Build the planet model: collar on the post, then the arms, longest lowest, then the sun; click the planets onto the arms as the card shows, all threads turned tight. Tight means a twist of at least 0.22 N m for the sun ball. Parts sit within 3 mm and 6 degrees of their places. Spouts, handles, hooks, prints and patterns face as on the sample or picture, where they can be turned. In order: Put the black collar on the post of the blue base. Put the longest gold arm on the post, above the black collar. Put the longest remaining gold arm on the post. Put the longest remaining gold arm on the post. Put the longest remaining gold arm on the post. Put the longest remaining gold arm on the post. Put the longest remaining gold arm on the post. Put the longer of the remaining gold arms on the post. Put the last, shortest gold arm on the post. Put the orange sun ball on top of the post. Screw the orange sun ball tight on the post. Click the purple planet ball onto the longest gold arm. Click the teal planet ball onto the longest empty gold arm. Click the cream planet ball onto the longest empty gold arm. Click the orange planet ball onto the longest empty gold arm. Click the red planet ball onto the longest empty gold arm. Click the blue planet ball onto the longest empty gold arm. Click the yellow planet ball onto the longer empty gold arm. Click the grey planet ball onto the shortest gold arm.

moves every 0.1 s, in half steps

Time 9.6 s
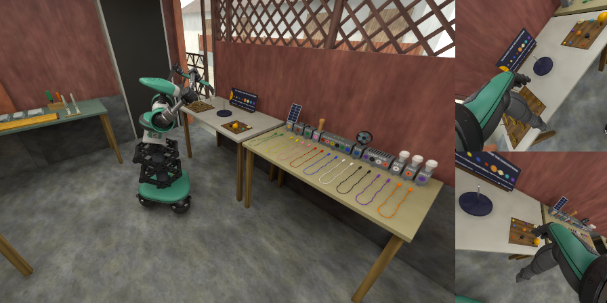C532 R450630711500600500597500526096t515488623i521606624m504606625r487607622l472604602e428609623 L399631784500600500403500474096t515512623i521394624m504394625r487393622l472396602e329651792

hold
Rm500498500
Ri498500500m500481499r500489501l500498501
Ri496500500m500456485r500458494l502476507
Ri495500500m502444462r502436467l506446496
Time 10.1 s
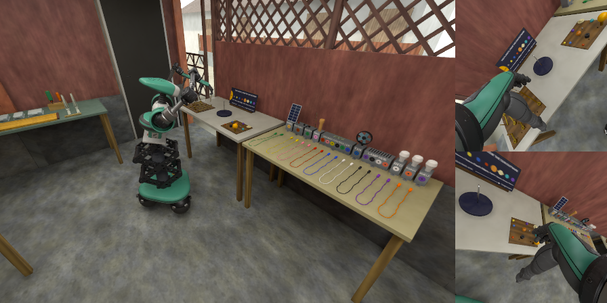C532 R450630711500600500597500526093t515488623i519606624m504585623r487592623l472598605e428609623 L399631784500600500403500474096t515512623i521394624m504394625r487393622l472396602e329651792

Rm502457456r503448447l507438468
Ri498500500m502481468r502475456l504461454
Rr501496478l502488462
Rm500499494
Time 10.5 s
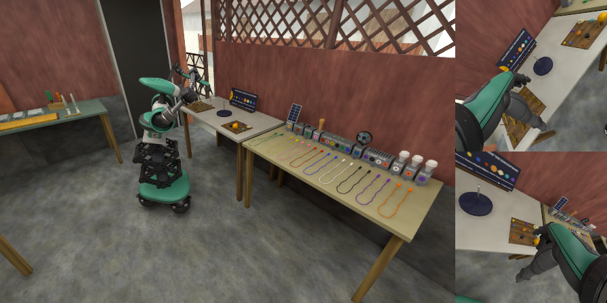C532 R450630711500600500597500526072t515488623i516605624m506544579r490540571l478539566e428609623 L399631784500600500403500474096t515512623i521394624m504394625r487393622l472396602e329651792

Rm500500495r500501495l501500494
hold
Rr500500498 Li501500500r500511501l500502501
Rr500500499 Li502500500m501500500r500542494l502524507
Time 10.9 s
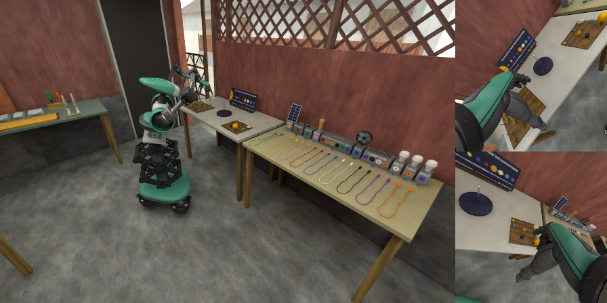C532 R450630711500600500597500526072t515488623i516605624m506544574r490540567l479539560e428609623 L399631784500600500403500474096t515512623i522394624m504394625r487400622l472397603e329651792

Lm502500500r502564467l506554496
Li502500500r503552448l507562468
Lr502524454l504539454
Lr501504475l502512462
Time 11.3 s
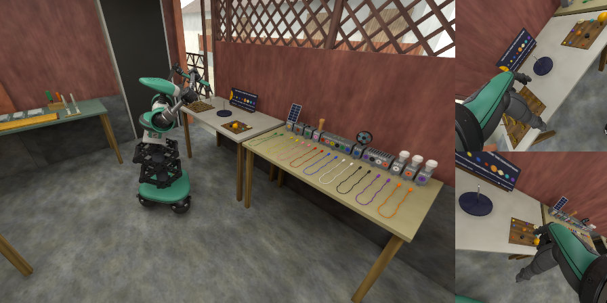C532 R450630711500600500597500526072t515488623i516605624m506544574r490540567l479539560e428609623 L399631784500600500403500474096t515512623i524395624m506394625r490460572l478462570e329651792

hold
Lr500500498
R498496499 L498496499r500500498l500500498
R496486499e499492502 L496486499e496488499
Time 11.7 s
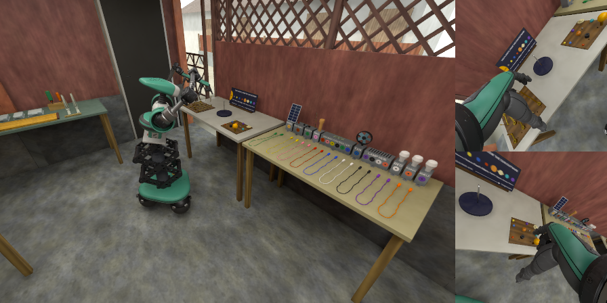C532 R450629711500600500597500526072t515488623i516605624m506544574r490540567l479539560e428609623 L399631784500600500403500474096t515512623i524395624m506394625r490460567l479461561e329651792

R496472499e496480502 L496474499e491474498
R496460499501500498500e493466499 L496462499501500498500e487460497
R496456499e488460498 L496456499e485452496
R497448497e486456501 L496448499e485444496
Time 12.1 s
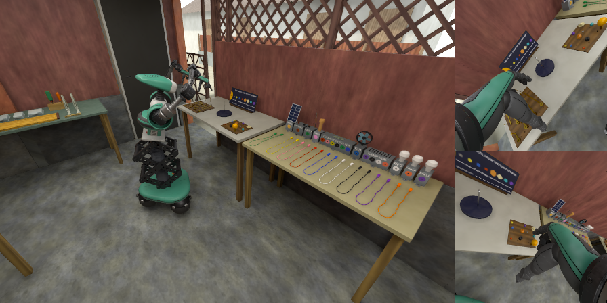C532 R449622711501600501597499526072t515488623i516605624m506544574r490540567l479539560e427603623 L398624783501600500403501474096t515512623i524395624m506394625r490460566l478461560e327643791

R498448499e487456503 L498448499e485442496
R500450500e486454501 L500450500e484442495
R502456501e487454500 L500456500e483446496
R500456500e487454500 L500454500e483446496
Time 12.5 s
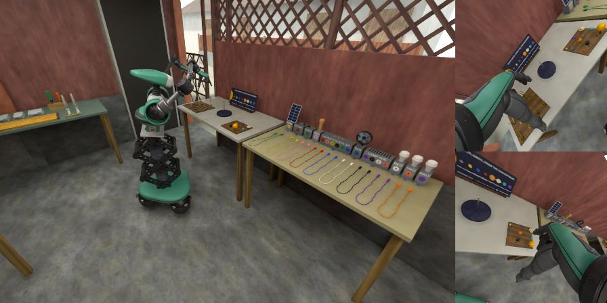C532 R449611710500600501597500526072t515488623i516605624m506544574r490540567l479539560e424593623 L398613783501600500403501474096t515512623i524395624m506394625r490460566l478461560e324630790

R500454500e487454500 L500454500e484444495
R500454500e487454500 L500454500e484444495
R501456498e487454500 L500454500e484446495
R501460498e490458500 L500458500e485450496
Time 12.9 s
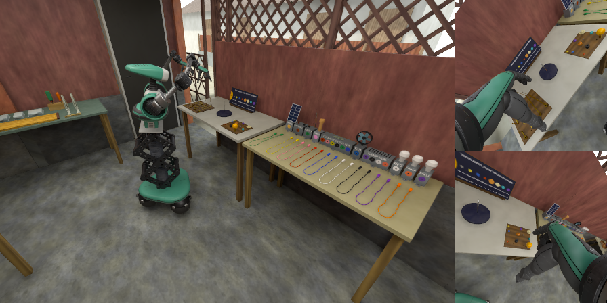C532 R449602710500600500597500526072t515488623i516605624m506544574r490540567l479539560e421583623 L398604783501600500403501474096t515512623i524395624m506394625r490460566l478461560e320618789

R500458500e489458501 L500458500e485450496
R502458501e489458501 L501460498e485450496
R502460501e490460502 L500458500e485448496
R500462500e492460501 L500460500e488452496
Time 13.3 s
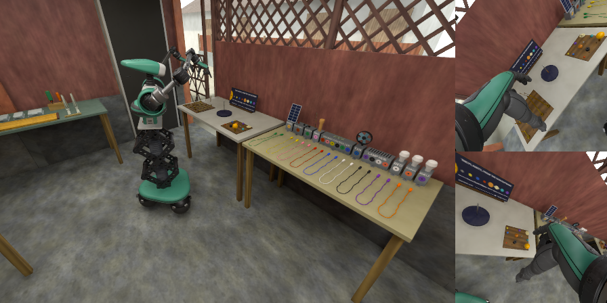C532 R450592711500600501597500526072t515488623i516605624m506544574r490540567l479539560e419575623 L398594783501600500403501475096t515512623i524395624m506394625r490460566l478461560e318608788

R500460500e492460501 L502460501e490452497
R501460498e492460501 L503462500e490452497
R503462500e493462502 L503460500e488450496
R502462501e493462502 L500460500e488450496
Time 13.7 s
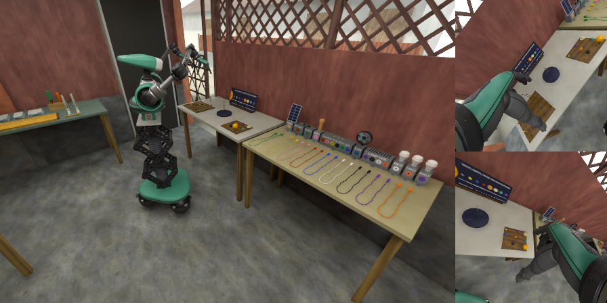C532 R450584711500600500597500526072t515488623i516605624m506544574r490540567l479539560e417567624 L398586783501600500403501475096t515512623i524395624m506394625r490460566l478461560e315597787

R500458500e493460502 L500458500e488448496
R500460500e493460502 L500460500e490450497
R501464498e496462502 L500462500e490452497
R503468500e497464500 L502468501e491456498
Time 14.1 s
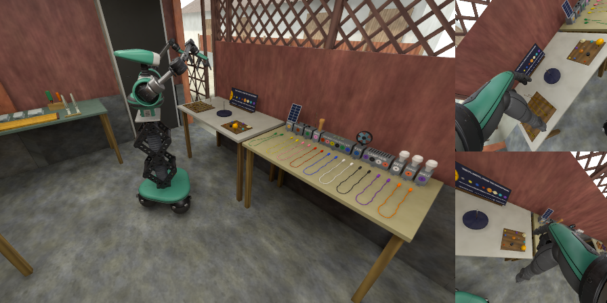C532 R450576711500600501597500526072t515488623i516605624m506544574r490540567l479539560e416559624 L398578784501600500403501475096t515512623i524395624m506394625r490460566l478461560e313587786

R503476500e498468499 L503476500e493466499
R503488500499500502500e500482500 L503488500499500502500e496480499
Le497492500
R500500500
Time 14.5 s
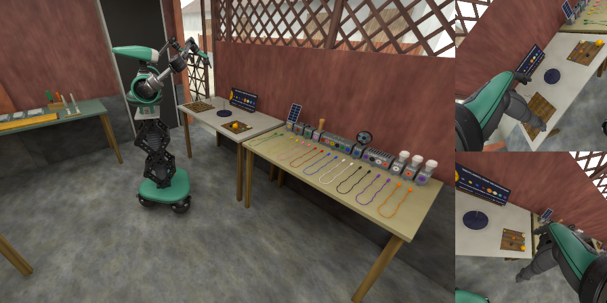C532 R450574711500600500597500526072t515488623i516605624m506544574r490540567l479539560e416554624 L399576783500600500403500475096t515512623i524395624m506394625r490460566l478461560e312582786

hold
hold
hold
B501501500
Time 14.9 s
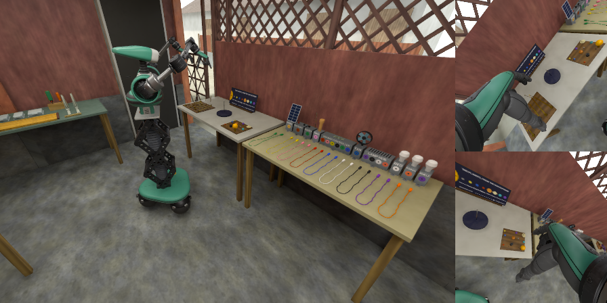C532 R450574711500600500597500526072t515488623i516605624m506544574r490540567l479539560e416554624 L399576784500600500403500475096t515512623i524395624m506394625r490460566l478461560e312582786

B505505502
B511510504
B517516507
B523522508
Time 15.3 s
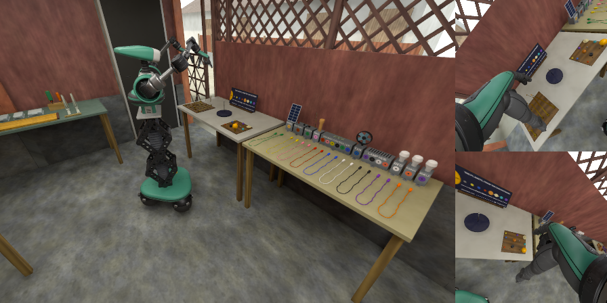C532 R452574715500600501596500527072t515488623i516605624m506544574r490540567l479539560e419554629 L400575787500600500404500474096t515512623i524395624m506394625r490460566l478461560e313582790

B529528510
B533532512
B537535514
B539537515
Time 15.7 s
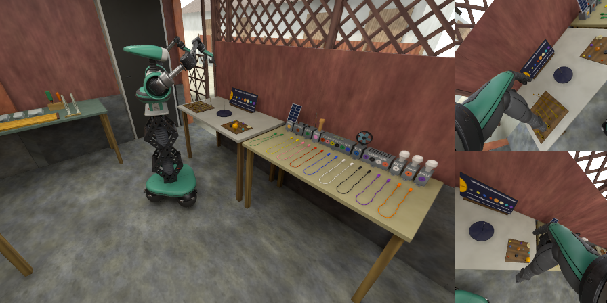C532 R460574736500600500595500530072t515488623i516605624m506544574r490540567l479539560e429554647 L405576806500600500404500470096t515512623i524395624m506394625r490460566l478461560e318582805

B541540515
B542541515
B543541515
B542540516
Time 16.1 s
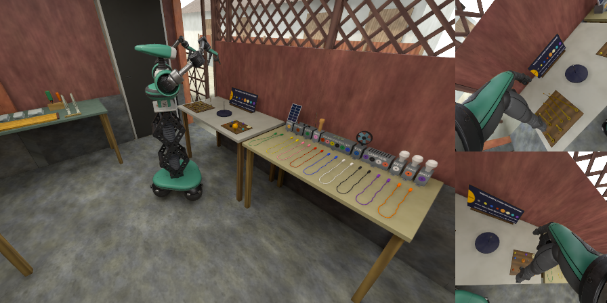C532 R469574762500600500594500534072t515488623i516605624m506544574r490540567l479539560e442554672 L411576830500600500406500466096t515512623i524395624m506394625r490460566l478461560e324582825

B540539515
B537536514
B534532512
B529528511
